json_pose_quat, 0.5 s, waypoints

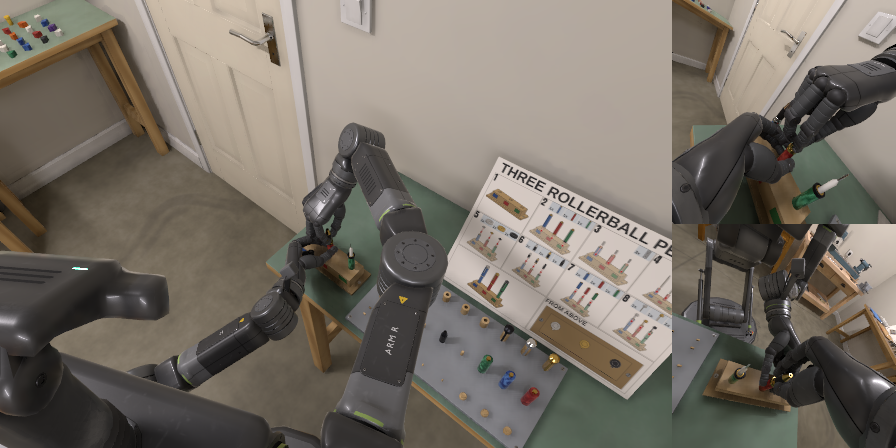R 539 -47 100, 0 -1 -100, -78 62 -1, 5, tips 14 36 124, 24 55 126, 6 56 125, -10 40 64, -21 39 58. L 537 -46 59, 73 -61 -32, -64 -77 0, 9, tips 15 -35 125, 24 -59 125, 6 -60 125, -10 -43 56, -22 -42 51. Base. Camera 17 -259 868, 57 21 -79, 29 -96 -5
{"right": {"position": [0.539, -0.047, 0.100], "rotation": [0.002, 0.433, -0.901, 0.006], "gripper": 0.005, "thumb": [0.014, 0.036, 0.124], "index": [0.024, 0.055, 0.126], "middle": [0.006, 0.056, 0.125], "ring": [-0.010, 0.040, 0.064], "little": [-0.021, 0.039, 0.058]}, "left": {"position": [0.537, -0.046, 0.059], "rotation": [0.199, 0.763, -0.276, 0.549], "gripper": 0.009, "thumb": [0.015, -0.035, 0.125], "index": [0.024, -0.059, 0.125], "middle": [0.006, -0.060, 0.125], "ring": [-0.010, -0.043, 0.056], "little": [-0.022, -0.042, 0.051]}, "base": [0.000, 0.000, 0.000]}

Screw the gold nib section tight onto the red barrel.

{"right": {"position": [0.538, -0.048, 0.100], "rotation": [0.003, -0.080, -0.997, 0.002], "gripper": 0.000, "thumb": [0.016, 0.049, 0.120], "index": [0.022, 0.048, 0.123], "middle": [0.006, 0.051, 0.123], "ring": [-0.010, 0.040, 0.059], "little": [-0.021, 0.040, 0.054]}, "left": {"position": [0.536, -0.047, 0.059], "rotation": [0.199, 0.763, -0.277, 0.550], "gripper": 0.000, "thumb": [0.016, -0.047, 0.121], "index": [0.023, -0.053, 0.123], "middle": [0.006, -0.053, 0.123], "ring": [-0.011, -0.043, 0.056]}}
